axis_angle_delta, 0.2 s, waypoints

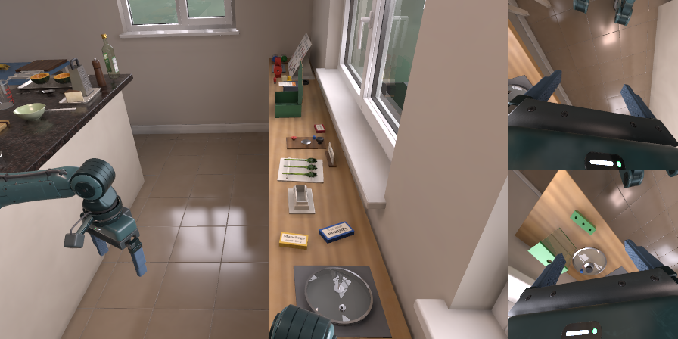R 339 -466 277, 0 0 -100, 0 100 0, 110. L 416 -17 307, 0 0 -100, 0 100 0, 110. Base. Camera 126 -544 859, 72 44 -54, 51 -86 -4

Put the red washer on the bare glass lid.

right position: 0.0 0.0 0.0
left position: 0.0 0.0 0.0
base: 2.5 2.6 -2.6
